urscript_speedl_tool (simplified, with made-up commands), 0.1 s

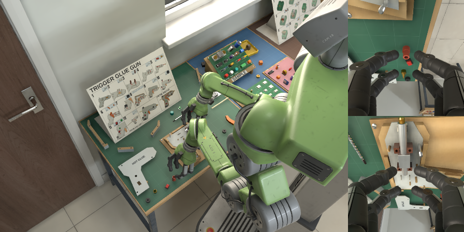R 68 1189 807, -33 91 -24, 61 1 -79, 26, tips 19 -21 146, 18 21 146, -18 17 145, -18 -16 145. L 8 1203 575, -32 91 -25, 61 0 -79, 23, tips 18 20 147, 18 -19 146, -18 -20 146, -18 19 146. Base. Camera 2009, 0 81 58, 100 0 0

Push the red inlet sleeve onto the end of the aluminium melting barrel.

right: speedl(in_tool([-0.016, 0.161, -0.038, 0.00, 0.00, 0.00]), a=5)
right: rq_move(194)
right: set_thumb([0.000, 0.000, 0.000])
right: set_index([0.000, 0.000, 0.000])
right: set_middle([0.000, 0.000, 0.000])
right: set_ring([0.000, 0.000, 0.000])
left: speedl(in_tool([0.000, 0.000, 0.000, 0.00, 0.00, 0.00]), a=5)
left: rq_move(207)
left: set_thumb([0.000, 0.000, 0.000])
left: set_index([0.000, 0.000, 0.000])
left: set_middle([0.000, 0.000, 0.000])
left: set_ring([0.000, 0.000, 0.000])
set_base([0.000, 0.000, 0.00])
